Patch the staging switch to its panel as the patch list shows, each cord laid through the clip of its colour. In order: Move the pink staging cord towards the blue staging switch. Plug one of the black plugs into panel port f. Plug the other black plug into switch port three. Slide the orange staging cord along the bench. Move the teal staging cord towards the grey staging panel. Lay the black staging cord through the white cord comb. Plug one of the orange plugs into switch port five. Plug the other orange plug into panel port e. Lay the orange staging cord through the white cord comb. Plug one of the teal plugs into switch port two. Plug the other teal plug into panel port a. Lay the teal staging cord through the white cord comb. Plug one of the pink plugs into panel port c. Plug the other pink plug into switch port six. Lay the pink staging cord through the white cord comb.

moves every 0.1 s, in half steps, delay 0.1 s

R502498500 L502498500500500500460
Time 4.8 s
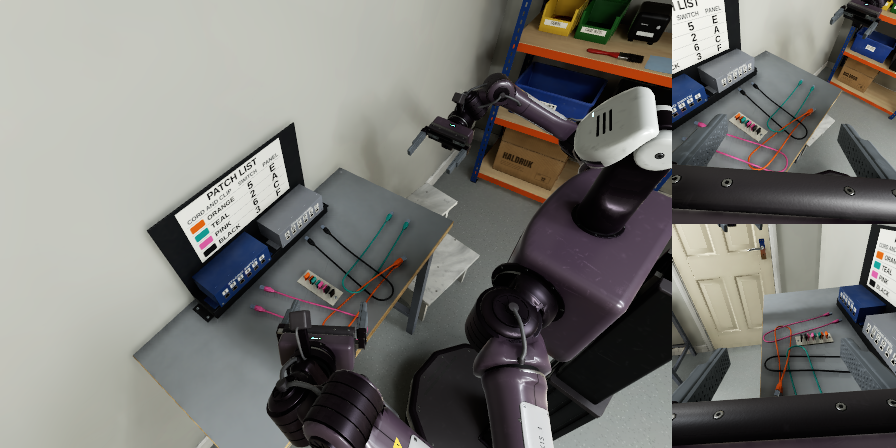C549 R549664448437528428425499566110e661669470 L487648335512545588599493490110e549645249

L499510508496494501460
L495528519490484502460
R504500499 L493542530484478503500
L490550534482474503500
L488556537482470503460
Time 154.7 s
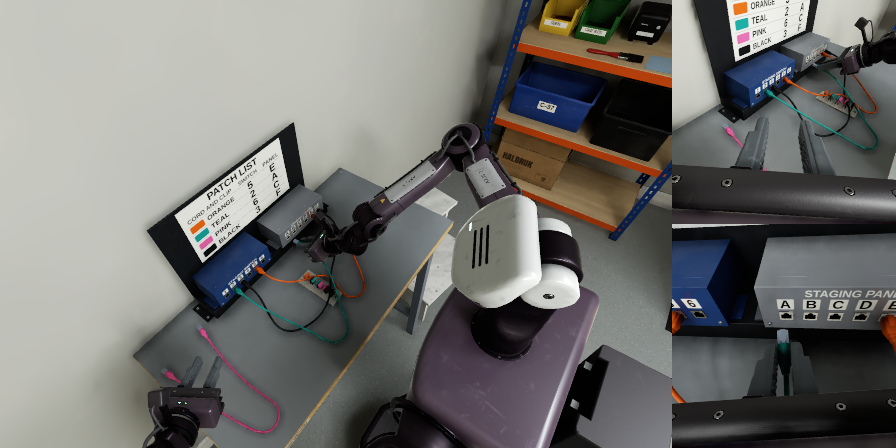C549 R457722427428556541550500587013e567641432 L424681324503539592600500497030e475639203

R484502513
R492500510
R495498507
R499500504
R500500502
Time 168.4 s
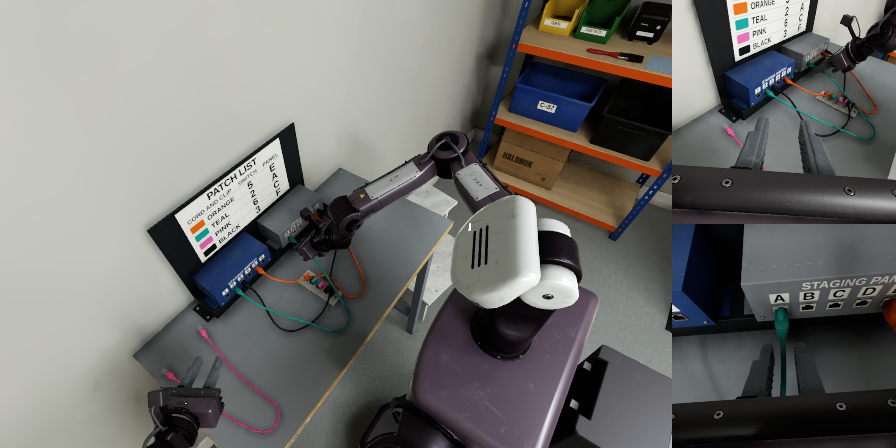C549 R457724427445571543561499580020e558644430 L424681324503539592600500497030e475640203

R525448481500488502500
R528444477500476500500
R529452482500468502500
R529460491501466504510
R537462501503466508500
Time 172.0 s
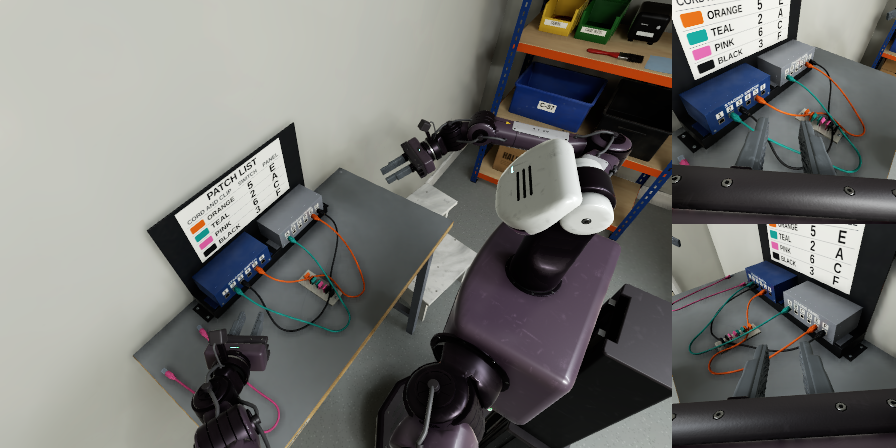C549 R523681455412538472470500595030e651651433 L444681350503539592600501496030e492640226

B499476500
B499489500
hold
hold
hold
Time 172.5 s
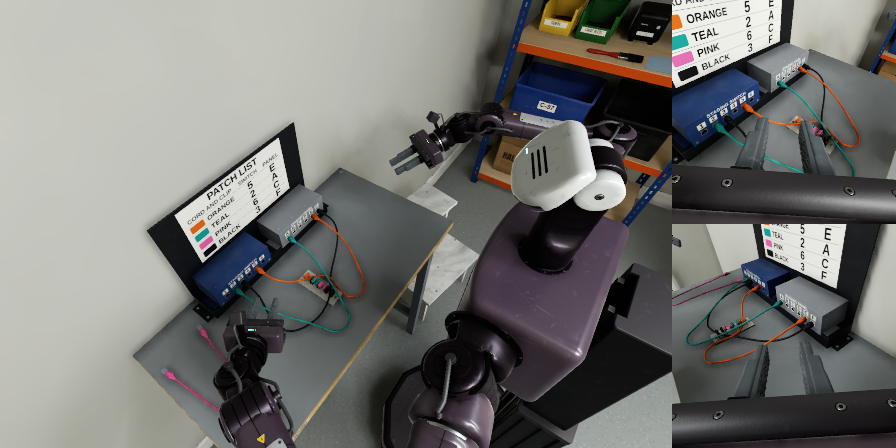C549 R528681461412539472470500595030e658651443 L449681356503539592600500497030e500640235

hold
R507502505500500500500
hold
R502498498
hold
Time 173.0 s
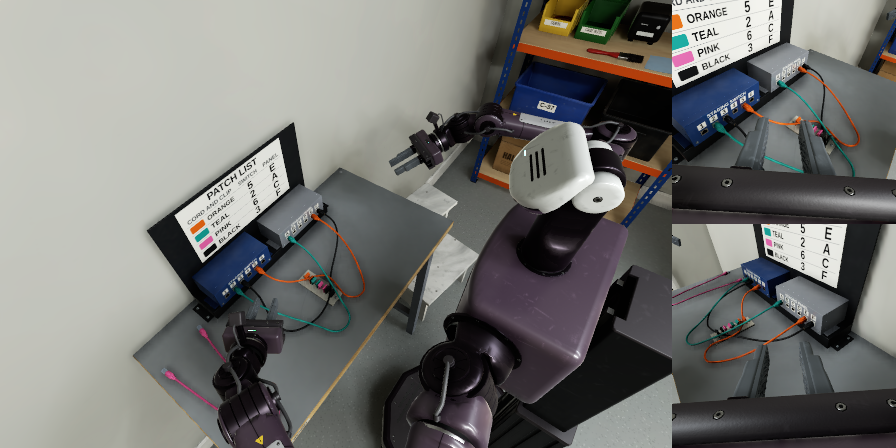C549 R528681462412539472470500595030e658651442 L449681356503539592600500496030e499640235

hold
L516514511496494501492
L535530526490486500500
L554544539486478499500
L564554547484474499500
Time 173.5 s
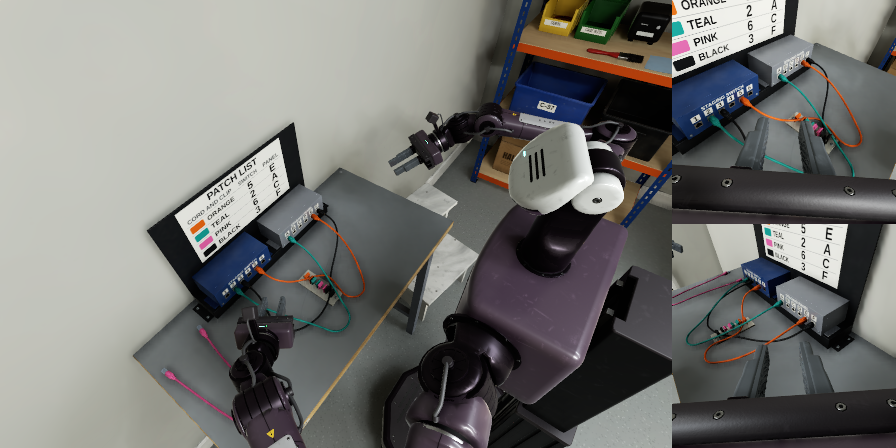C549 R528681461412539472470500595030e658651442 L454686360497544590600500504030e499640235

L570562550481470497500
L570564550479470496500
L570562550479470494500
L570562548480470493500
L565560545483470495500
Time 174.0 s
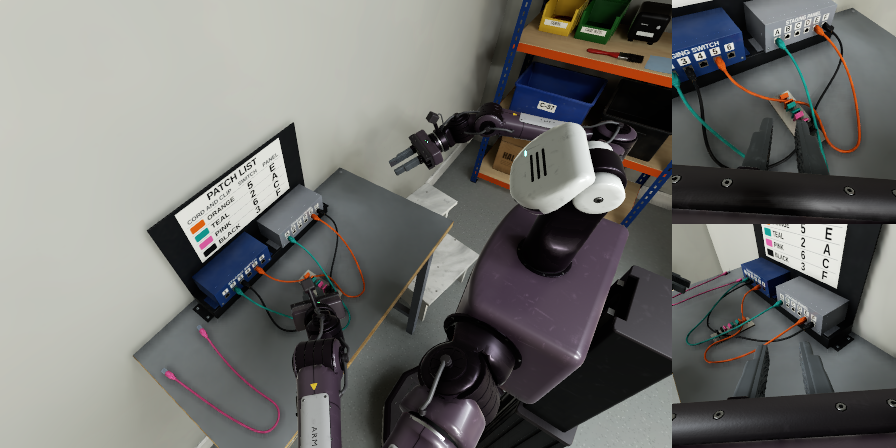C549 R528681461412539472470500595030e658651442 L473703374476560576595499531022e487648244

L562556541483472495500e418574631
L555544537485478495500e432562639
L544532529489482496500e453550631
L525520516493488497500
hold
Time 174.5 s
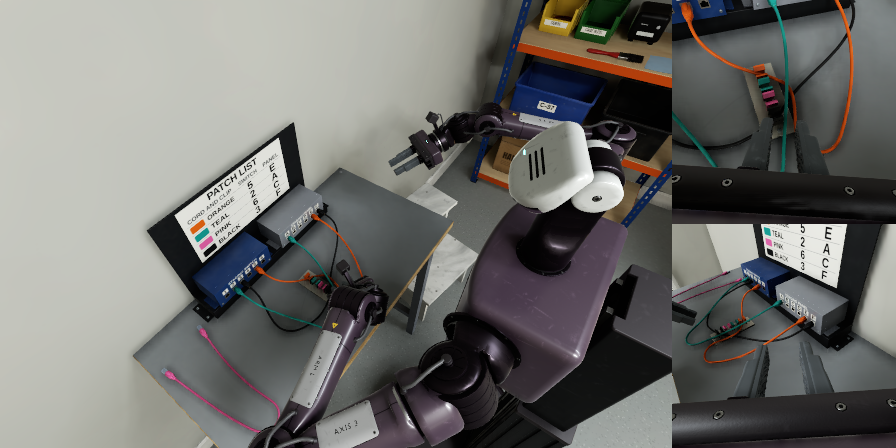C549 R528681462412539472470500595030e658651442 L488716385464570562587500550022e468666276

hold
hold
hold
hold
L498516502500496500495
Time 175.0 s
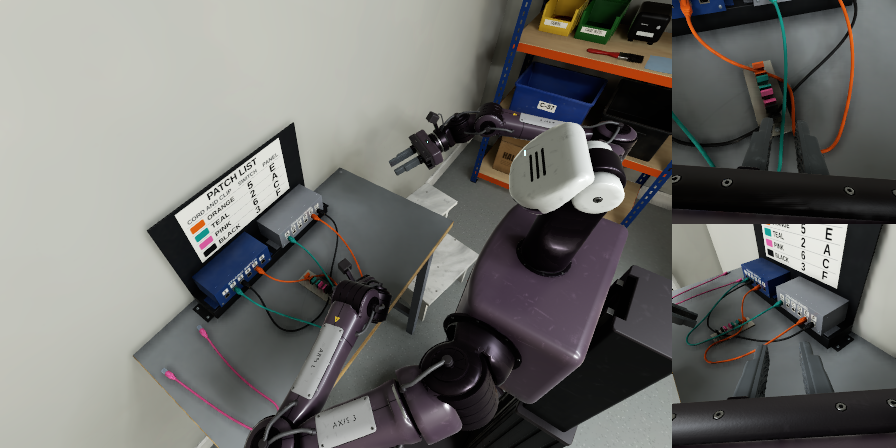C549 R528681461412539472470500595030e658651442 L488716385464571561586500551022e467667281

L497534505502494500500
L495548507502492500500
L493554505500490500500
L495548505500492500500
L497538505
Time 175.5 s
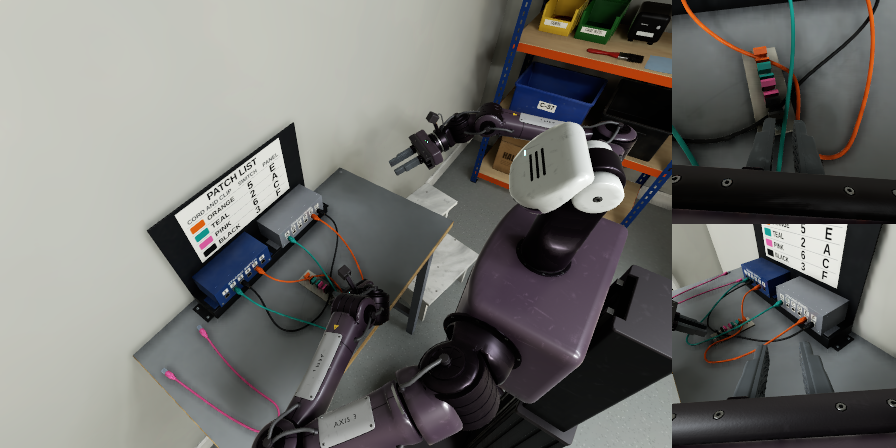C549 R528681461412539472470500595030e658651442 L487727387460571558582500557017e469671280

L498532502
L496526501
L496516499
hold
hold
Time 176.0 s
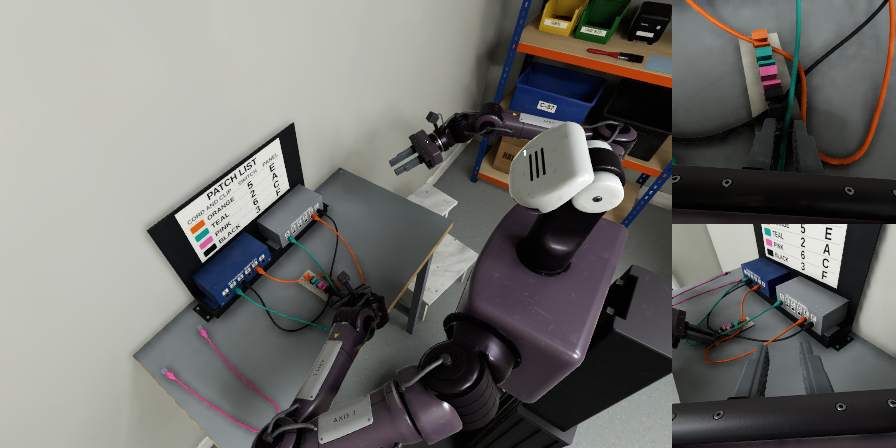C549 R528681462412539472470500595030e658651442 L486735388459571558582500558017e468671280

L502498498500500500483
L502498498
hold
hold
hold
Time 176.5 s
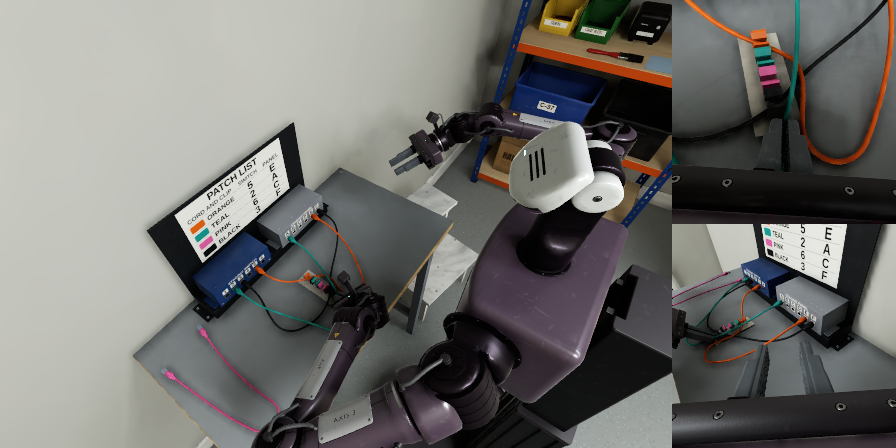C549 R528681462412539472470500595030e658651442 L486734388459571558582500557004e468671280

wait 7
L503500495
hold
hold
hold
L496476499500510498500
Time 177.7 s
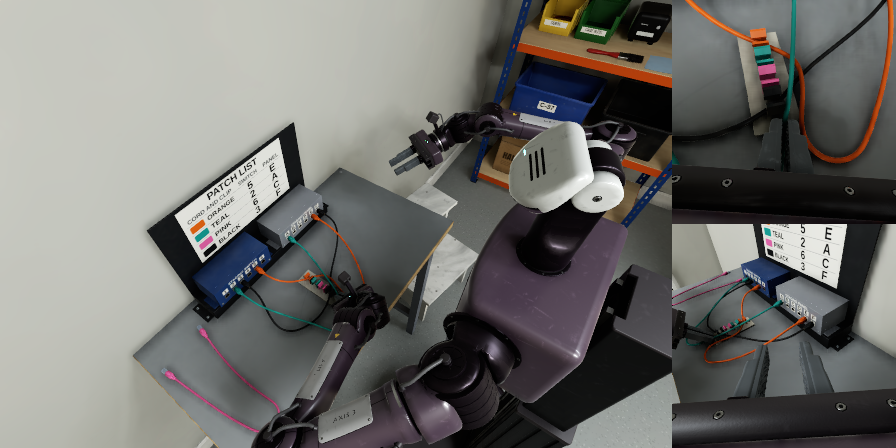C549 R528681462412539472470500595030e658651442 L486735388459571558582500558004e468671280

L490456502498522498500
L484454503496530499500
L483462507495534497500
L483474509495536497500
L483484507496536499500
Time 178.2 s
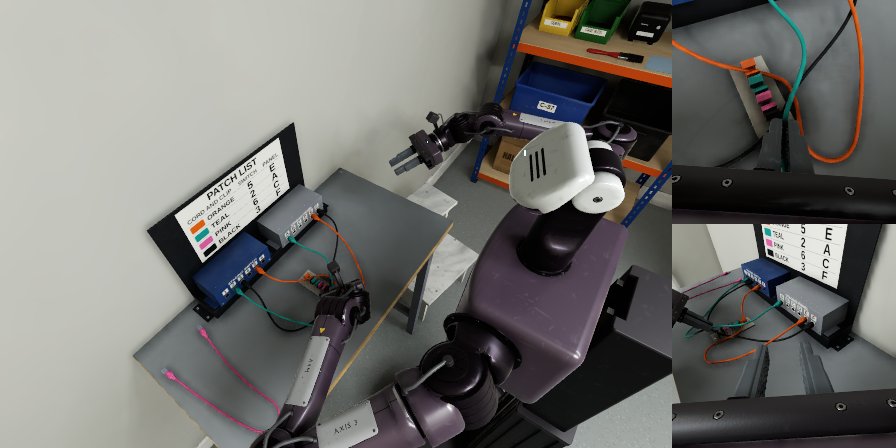C549 R528681461412539472470500595030e658651442 L483725390476573563593500536004e468665275

L483490505496536499500
L483492505496536499500
L483496507494538499500
L483496505494538499500
L483496505496536501500
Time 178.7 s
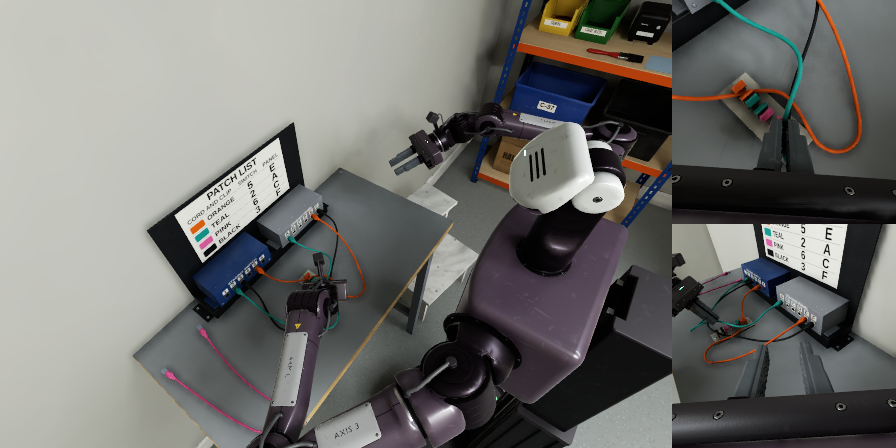C549 R528681461412539472470500595030e658651442 L478723392499577564600500501004e468660273

L485496505496536501500e490488522
L484496503494536501500e487486531
L482496503494536501500e486488537
L482498503494536501500e487488539
L482500503494536503500
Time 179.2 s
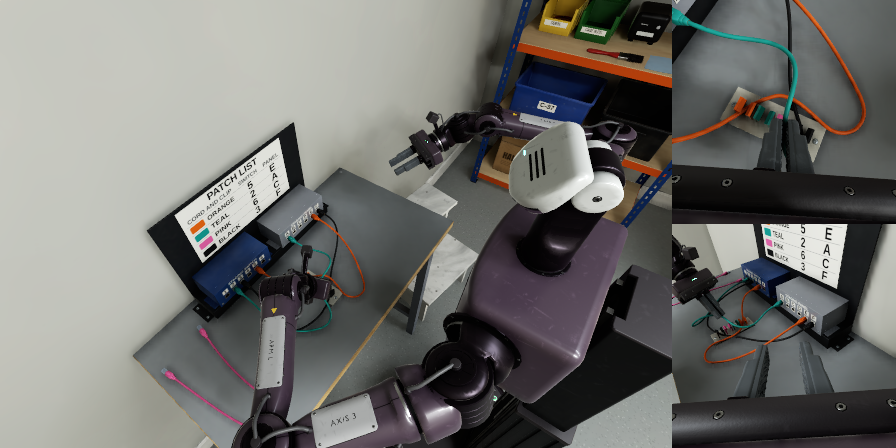C549 R528681461412539472470500595030e658651442 L473722394520580556594500467004e465657279

L482500503494536503500
R502498498 L482504501494536503500
L480504502497536505500
L482506501497536505500
L482510501496534503500
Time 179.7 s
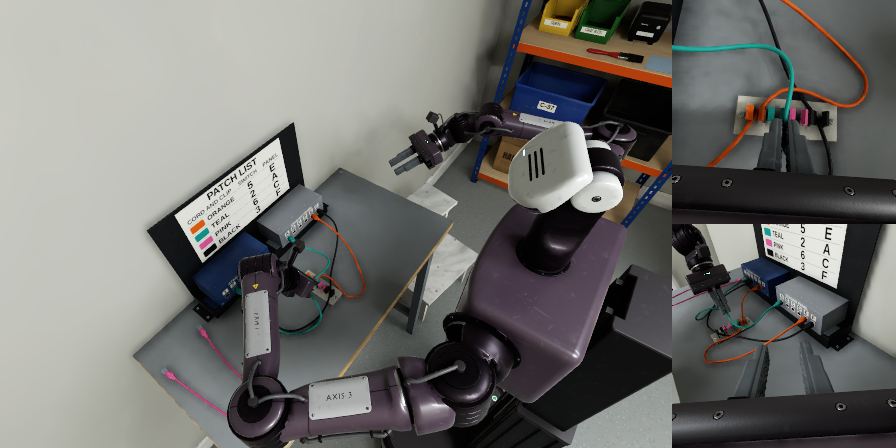C549 R528681462412539472470500595030e658651442 L467724395536584541575500434004e462653295

L484510501496528503500
L492504499498516502500
hold
hold
L499498496500500502500
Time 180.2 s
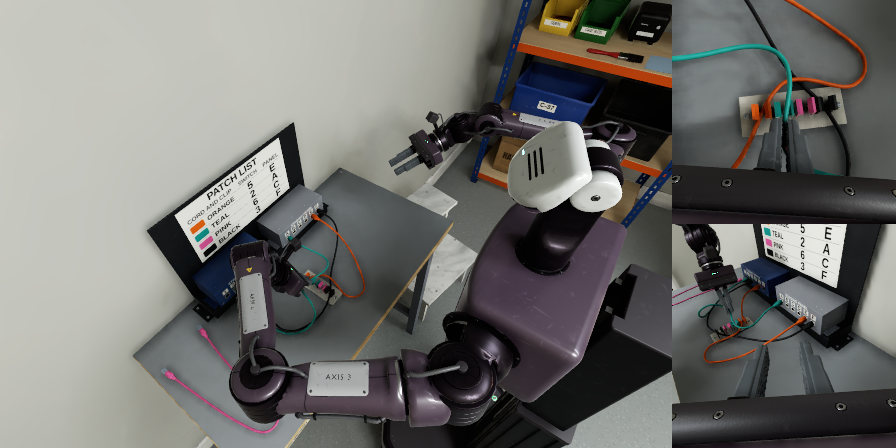C549 R528681462412539472470500595030e658651442 L465725395540585535565500424004e462651301

hold
L502502498500494500500
L504506497500484500500
L503510495500474500500
L501512494500468500500
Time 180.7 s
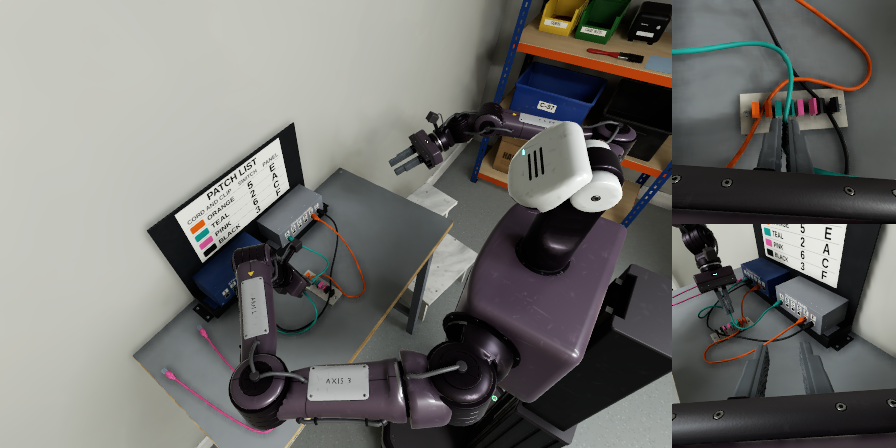C549 R528681462412539472470500595030e658651442 L465727395536585538573500432004e462653298

L501512494500468500500
L503512493500472500500
L501514496500480500500
L500520498500490502500
L502524498
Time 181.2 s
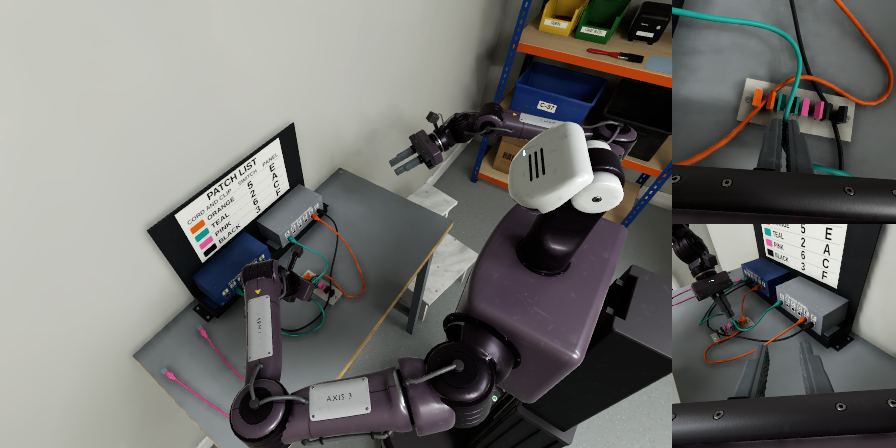C549 R528681461412539472470500595030e658651442 L466730394527585545586500449004e463656292

L502522500
L501518496502498500500
L502510489502490498500
L501502486504478497500
L503500481506472499500
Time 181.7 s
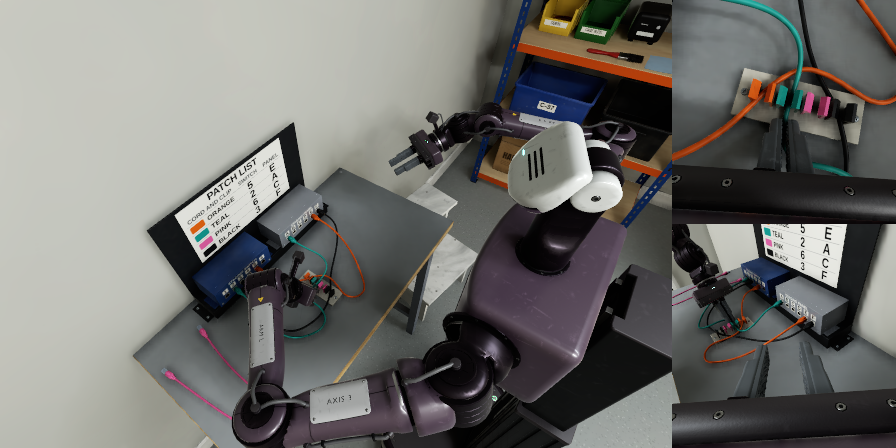C549 R528681462412539472470500595030e658651442 L466735394524585547589500454004e463659290

L502498479506470499500
L503498481506472499500
L502498487504480499500
L501498494502490500500
hold
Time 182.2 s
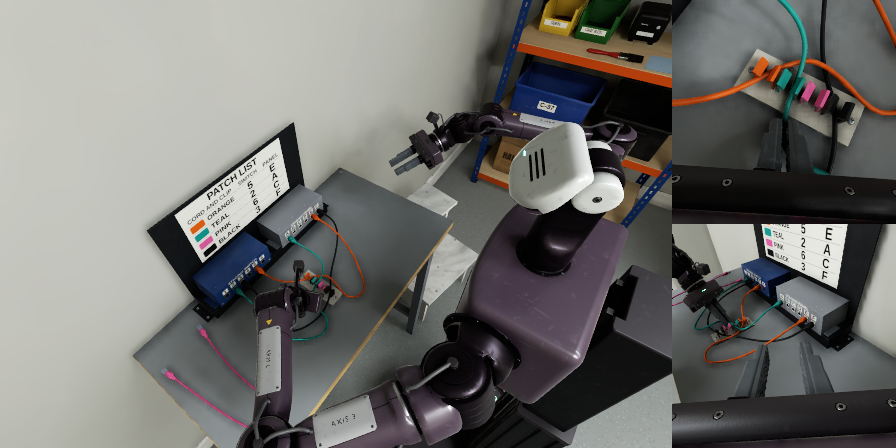C549 R528681461412539472470500595030e658651442 L466735390513582555597500476004e466661279

L502500498
hold
L501500494
L497500486
L496498478
L496498476
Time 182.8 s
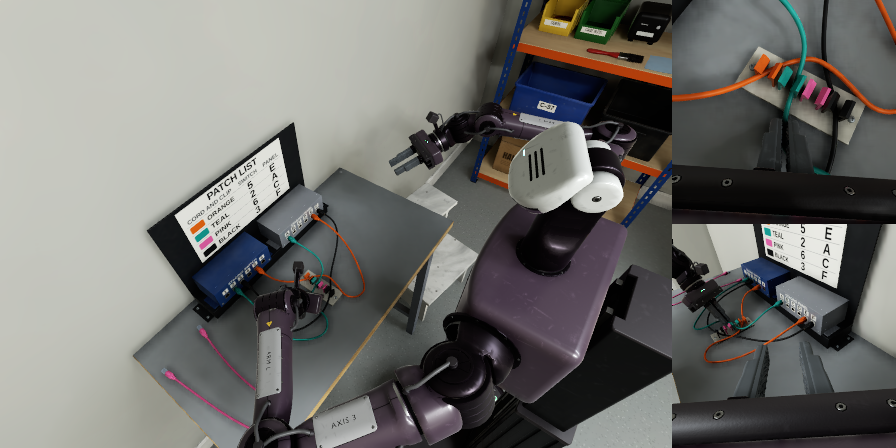C549 R528681462412539472470500595030e658651442 L466735388513582555597501477004e466661278

L499500482
hold
hold
L500498500
hold
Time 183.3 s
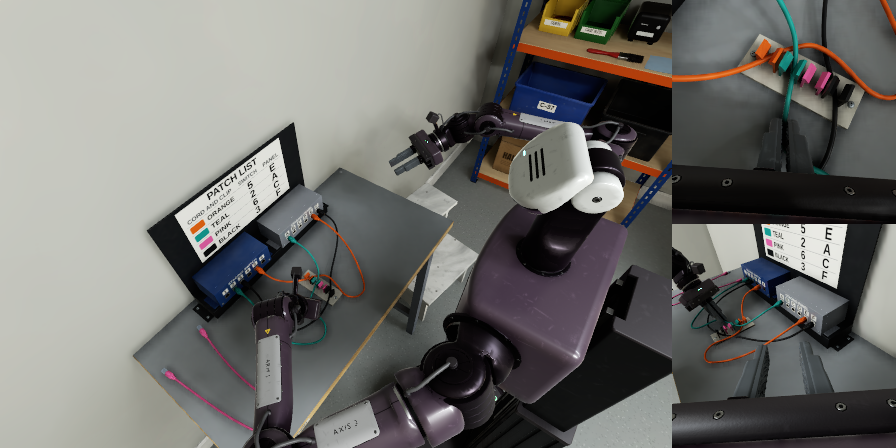C549 R528681461412539472470500595030e658651442 L465735385513582555597500477004e467660275

hold
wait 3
L500498498500500500524
L499498496
hold
L501498496
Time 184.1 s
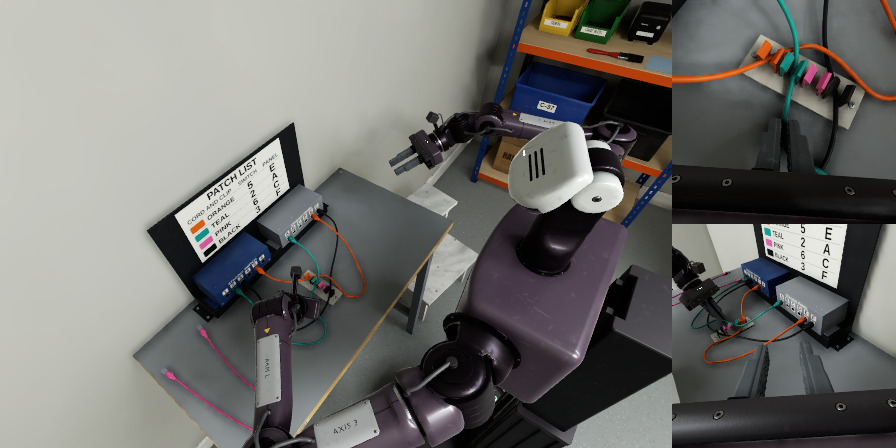C549 R528681462412539472470500595030e658651442 L465735385513583555597500477013e467660275

hold
L502496498
L499480494498496500500
L496462491496490501500
L498450488494488501500
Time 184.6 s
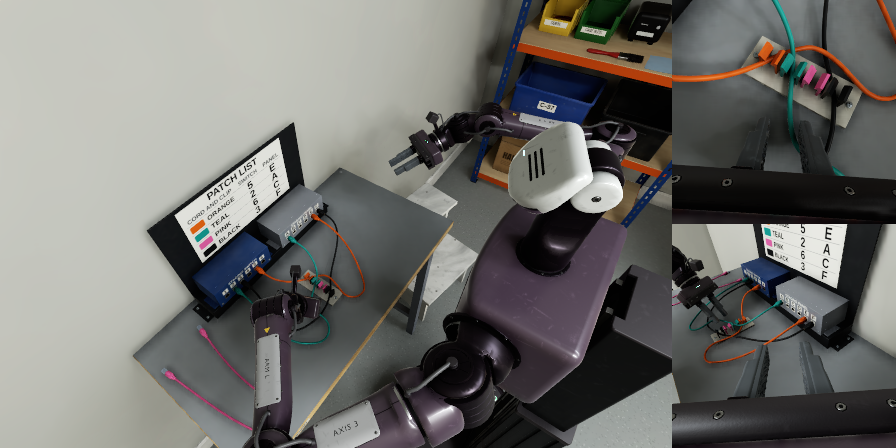C549 R528681462412539472470500595030e658651442 L465732384511583554598500479028e467659274

L497446486492486501500
L496448487494488501500
L498456490496490501500
L499474494496494501500
hold
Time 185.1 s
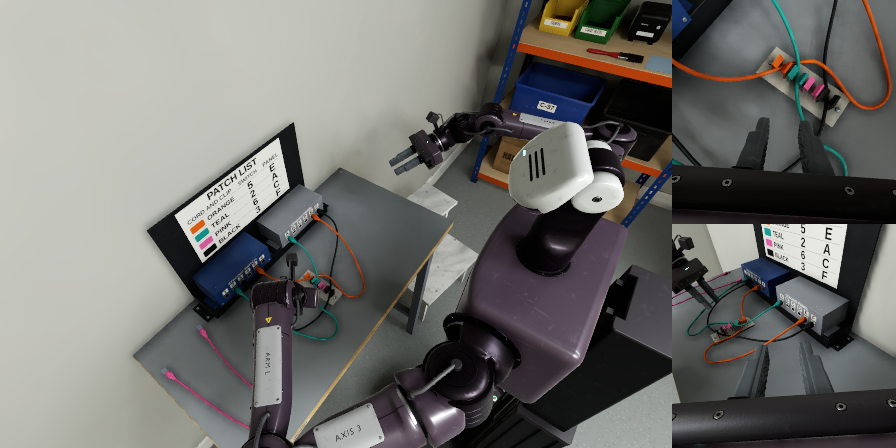C549 R528681461412539472470500595030e658651442 L464719382505586551599501490028e467654272

hold
hold
L497484496502486500500
L493468495502474500503
L482460491502468500500
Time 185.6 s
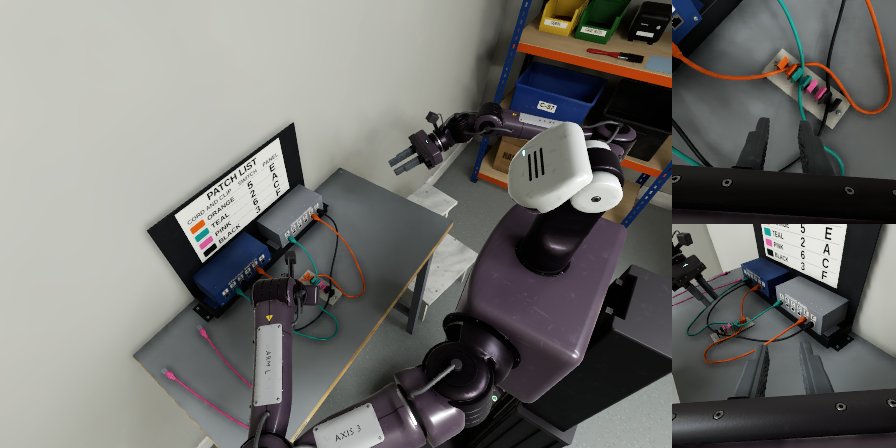C549 R528681462412539472470500595030e658651442 L463717382501586551600500497028e467654272

L467462486502466500500e502480489
L443468478506466501500
L421478470509468502500
L406488464511470502500
L397494460511472504500
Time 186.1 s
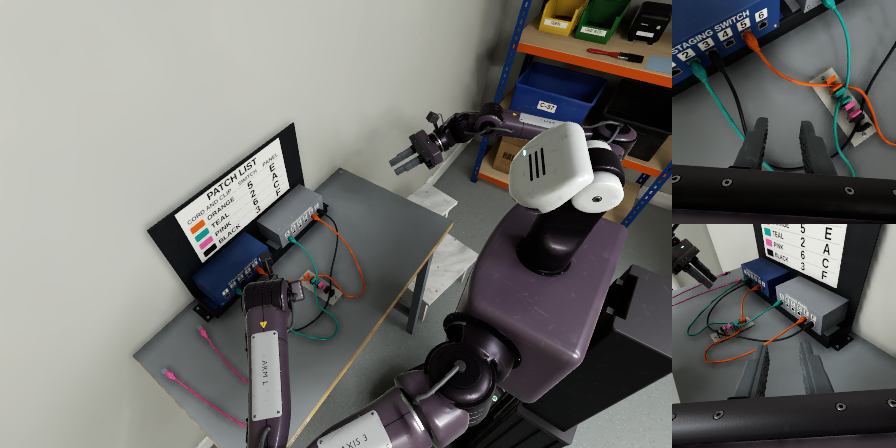C549 R528681462412539472470500595030e658651442 L448709376484583553596500528031e469650267

L395502458511472504500
L397508458511472506500
L399516460511474506500
L399520460511474506500
L401526461509474506500
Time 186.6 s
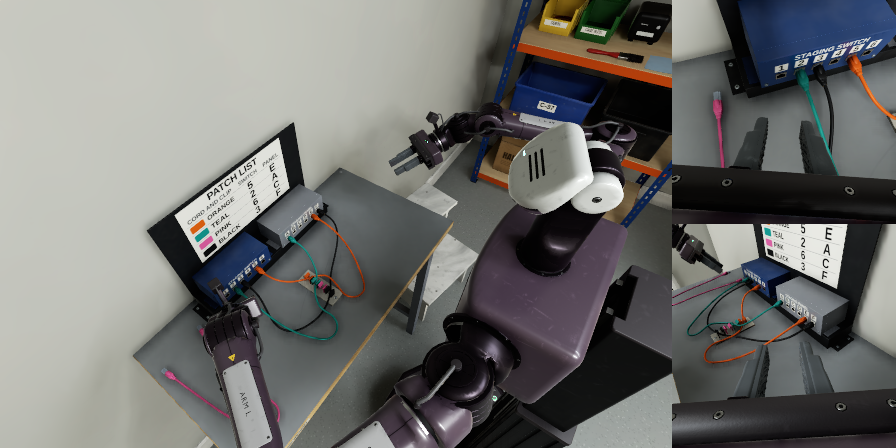C549 R528681461412539472470500595030e658651442 L419711366467577555585499552031e473651260

L408528462509474506500
L425524469507478507500
L447516477505484507500
L475508488
L495500495
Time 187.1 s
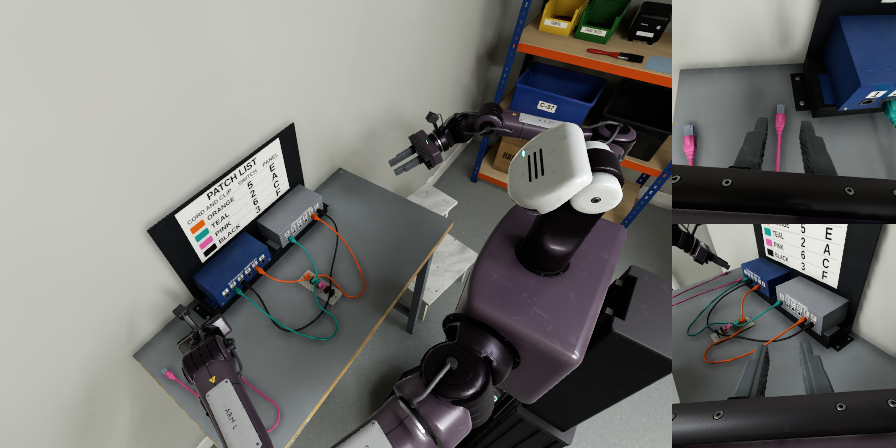C549 R528681461412539472470500595030e658651442 L398718358452571552574499568031e473654260

L502498500
hold
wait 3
L504498501
hold
hold
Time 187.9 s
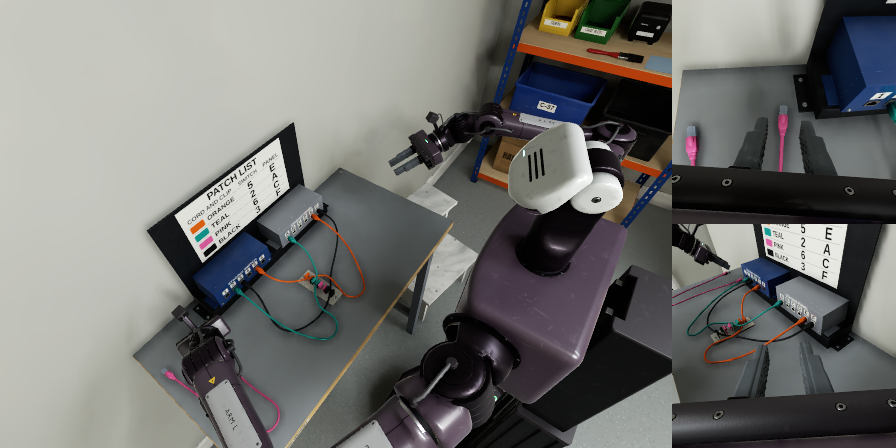C549 R528681461412539472470500595030e658651442 L398718358452571552574500568031e473654260

hold
L495518505500498500495
L490538512
L485554519500498500500e482516536
L482558522500498500500
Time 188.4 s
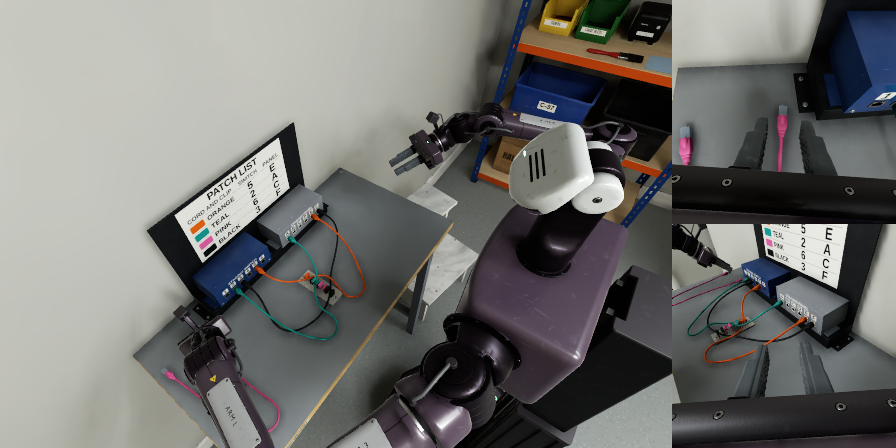C549 R528681461412539472470500595030e658651442 L396723360452571552573500568027e471657265

L485548517
L492536510500498500500
L495526507
L495522505
L498514502
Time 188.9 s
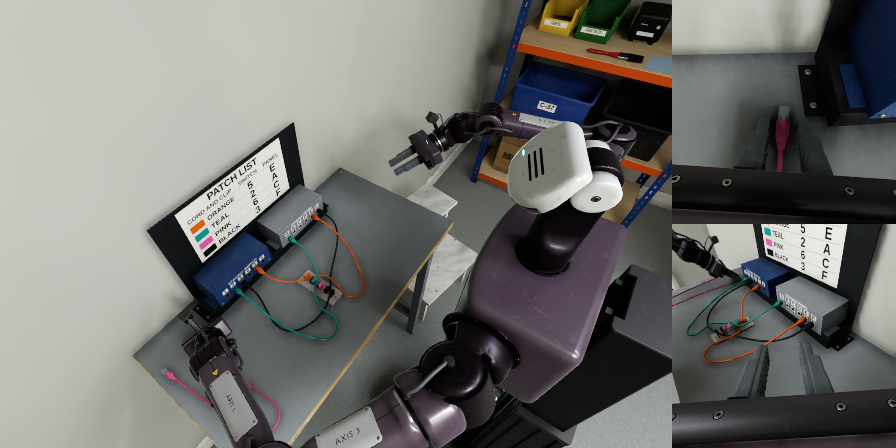C549 R528681461412539472470500595030e658651442 L393735364452571551572499569026e469661271

hold
hold
L502500500500500500474
hold
hold
hold
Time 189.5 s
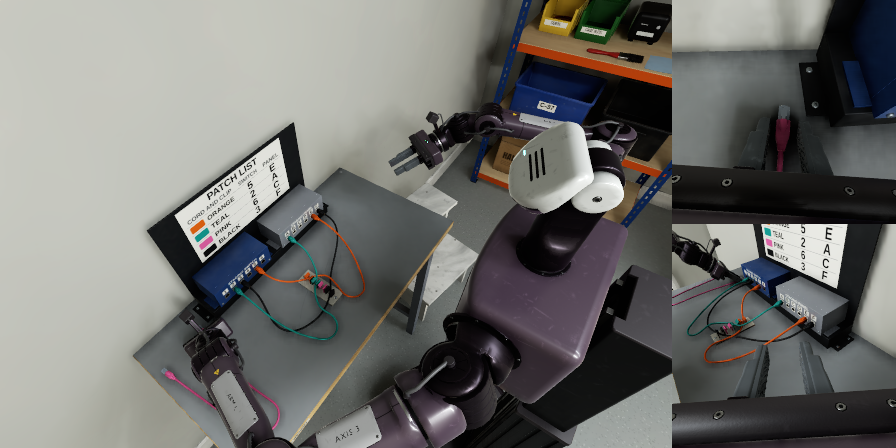C549 R528681461412539472470500595030e658651442 L392736365451571551572500569025e469661271

hold
L502500500
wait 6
L506478499
L514454499
L524428500500498500500
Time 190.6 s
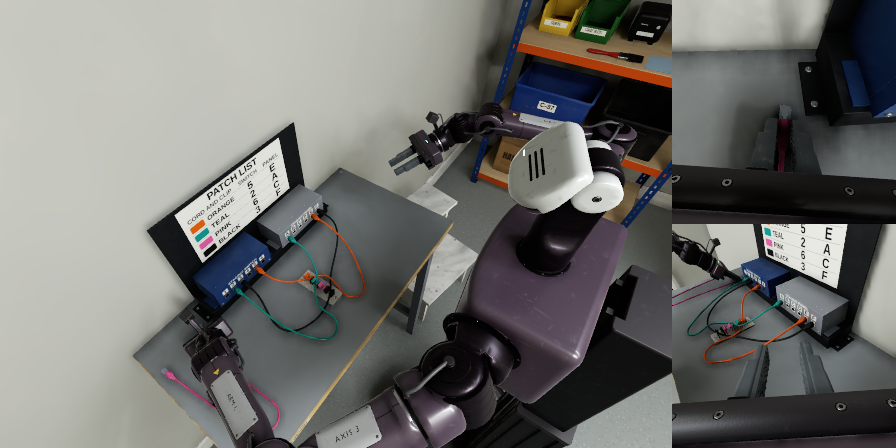C549 R528681461412539472470500595030e658651442 L393735365451571551572500569013e469661271

L540416499500496500500
L563422499500494502500
L581438499500494502500
L589448506502494500500
L592454512502494500500
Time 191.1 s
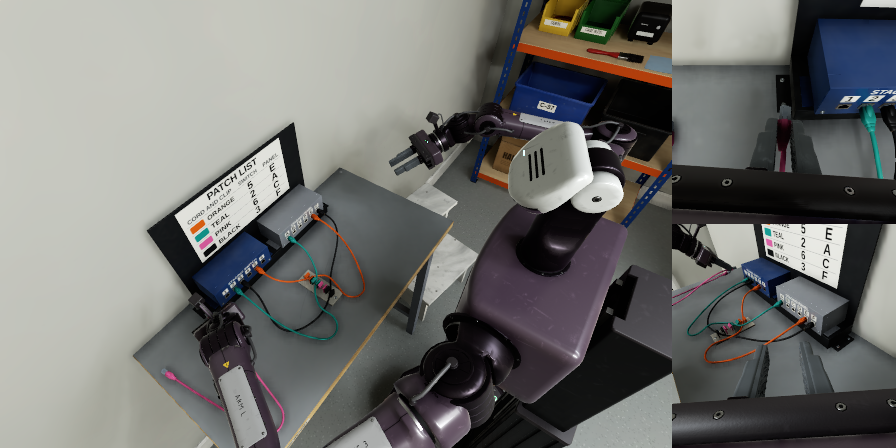C549 R528681461412539472470500595030e658651442 L409714365448570549569500573013e473653260

L592464524500494502500
L590472538500496500500
L587480553500496500500e472502548
L583488562500494500500e462504570
L578492569500494500500
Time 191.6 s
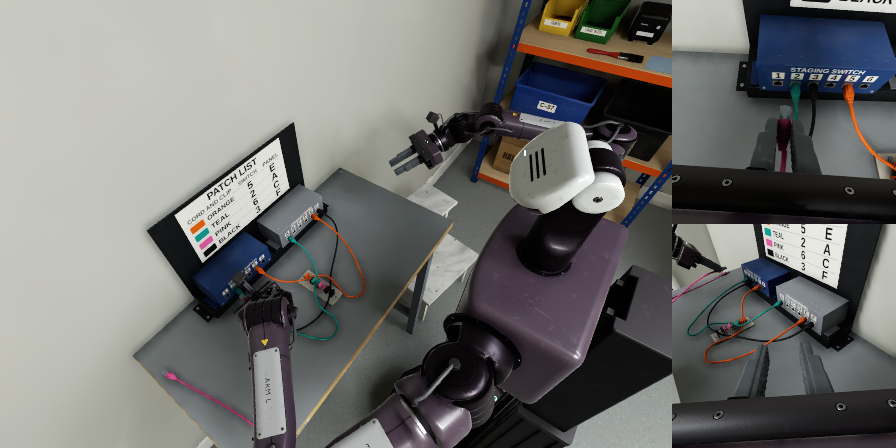C549 R528681461412539472470500595030e658651442 L434706375445569547565500576013e469653268

L576496571500496500500
L574496572500496500500
L574498570500494500500e476504626
L576496571e486476635
L574496574500496500500e497454637
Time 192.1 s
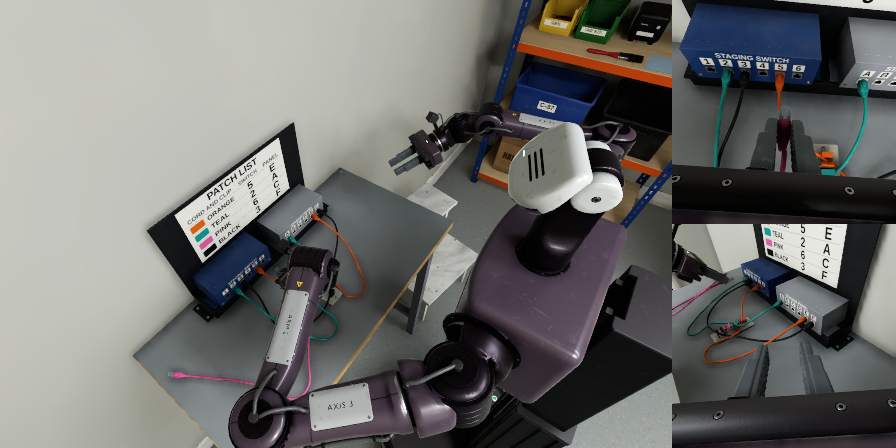C549 R528681461412539472470500595030e658651442 L452705393443569545562500578013e462655292

L571498575500496500500e509440637
L563500578502498502500e523438626
L546504587507504507500e529458602
L529510594510510510500e528488576
L507520592512514512500e519508547
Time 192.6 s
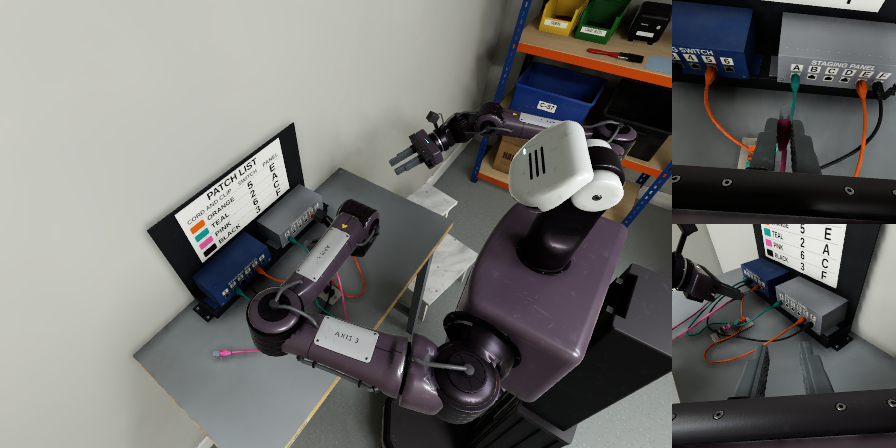C549 R528681462412539472470500595030e658651442 L470706415441566545561500579013e467641327

L487528586515516514500e512512522
L481538562512514512500
L483544538509510506500
L487548519
L491544508502502502500
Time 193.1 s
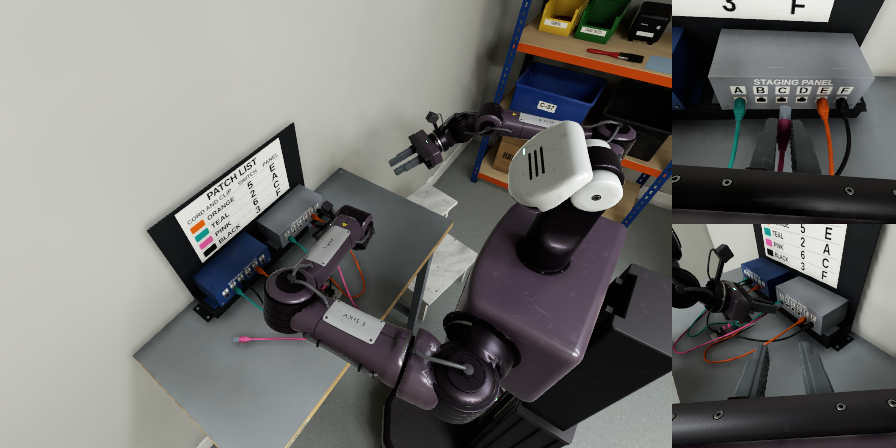C549 R528681462412539472470500595030e658651442 L468715436440555558570500572013e470644335

L496526501
L497508496
hold
hold
hold
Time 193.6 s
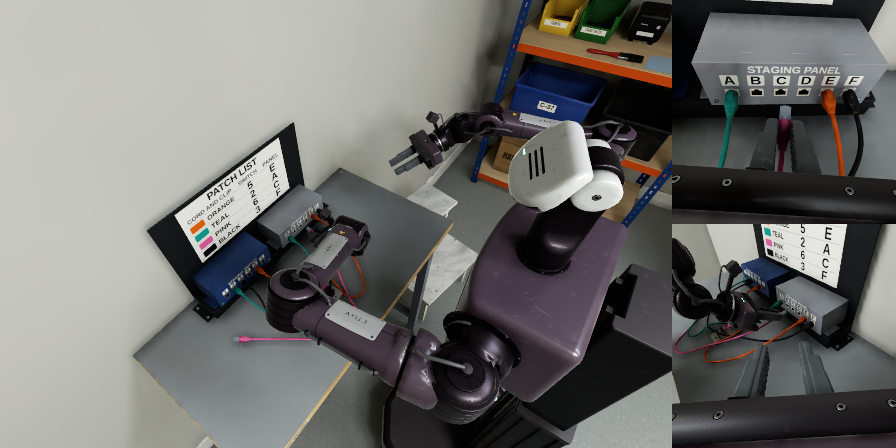C549 R528681462412539472470500595030e658651442 L466721437440554559570500571013e471646336

hold
hold
L499498496
hold
L501498496
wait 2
L489502506500500498500
L478506512
